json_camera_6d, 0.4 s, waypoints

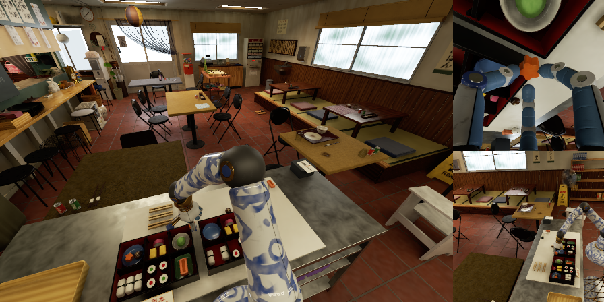R -148 318 776, 7 71 70, -32 -65 69, 27, tips 0 -21 146, 20 13 146, -17 10 145. Base. Camera 1598, 0 -84 -55
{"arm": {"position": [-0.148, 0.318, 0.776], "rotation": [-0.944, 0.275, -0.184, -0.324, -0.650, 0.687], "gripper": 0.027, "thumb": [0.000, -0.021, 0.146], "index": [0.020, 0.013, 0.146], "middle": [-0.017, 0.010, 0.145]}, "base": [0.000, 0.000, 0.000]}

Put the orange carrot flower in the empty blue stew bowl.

{"arm": {"position": [-0.078, 0.328, 0.772], "rotation": [-0.993, 0.120, 0.022, -0.067, -0.689, 0.722], "gripper": 0.012, "thumb": [0.000, -0.018, 0.145], "index": [0.017, 0.010, 0.145], "middle": [-0.017, 0.010, 0.145]}, "base": [0.000, 0.000, 0.000]}
